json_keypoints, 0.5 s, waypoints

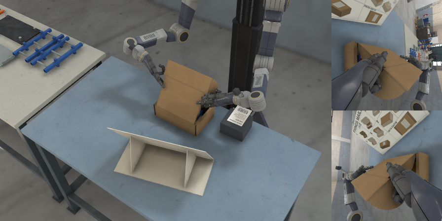R 484 -121 1072, -48 87 6, 68 41 -61, 0, tips 56 103 74, 28 144 97, 7 36 71, -18 146 97, -39 121 88. L 485 123 1071, -49 -87 6, -67 42 61, 0, tips 57 -103 74, 28 -144 97, 6 -36 71, -18 -146 96, -40 -123 86. Base. Camera 1564 762 2284, -51 -44 -74, -59 80 -7
{"right": {"points": [541.8, -226.4, 1064.8, 477.2, -125.6, 1077.7, 490.7, -117.4, 1065.5], "thumb": [55.8, 103.3, 74.4], "index": [27.8, 143.8, 96.8], "middle": [7.1, 36.3, 71.2], "ring": [-17.7, 145.7, 96.5], "little": [-39.2, 120.8, 88.1]}, "left": {"points": [543.8, 227.4, 1064.7, 478.3, 127.2, 1077.5, 491.7, 118.8, 1065.2], "thumb": [57.2, -103.5, 74.1], "index": [27.8, -143.7, 96.6], "middle": [5.7, -36.2, 71.5], "ring": [-17.7, -146.1, 96.0], "little": [-39.9, -122.5, 85.8]}, "base": [0.0, 0.0, 0.000]}

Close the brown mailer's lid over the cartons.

{"right": {"points": [520.3, -227.3, 1041.8, 453.9, -126.9, 1045.2, 469.1, -118.6, 1035.2], "thumb": [55.7, 103.1, 74.8], "index": [26.5, 143.7, 96.9], "middle": [4.2, 34.8, 72.0], "ring": [-16.6, 146.7, 95.5], "little": [-39.3, 121.8, 87.4]}, "left": {"points": [522.4, 229.1, 1042.0, 455.3, 129.1, 1045.1, 470.4, 120.7, 1035.1], "thumb": [58.0, -103.5, 74.4], "index": [27.3, -143.5, 96.9], "middle": [6.2, -34.9, 73.3], "ring": [-17.7, -146.1, 95.0], "little": [-40.2, -122.1, 85.8]}, "base": [0.2, -0.1, 0.000]}
